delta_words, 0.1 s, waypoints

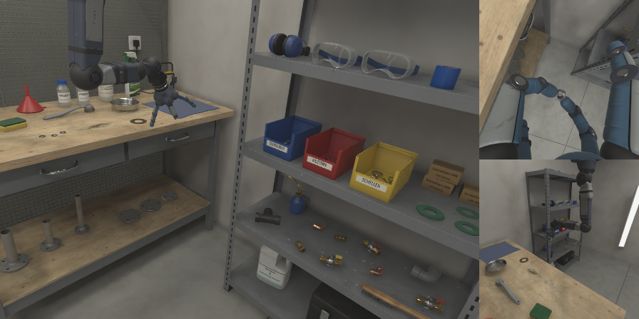R -242 425 1309, 26 86 43, 48 27 -83, 13, tips 0 -15 132, 94 0 143, 0 14 132, -103 0 138. Base. Camera 537, 4 42 91, 100 -9 0

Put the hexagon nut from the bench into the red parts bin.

R right 1 away 1 ccw 1 close 13t500502499i500500500m500497498r500500500 B490486497
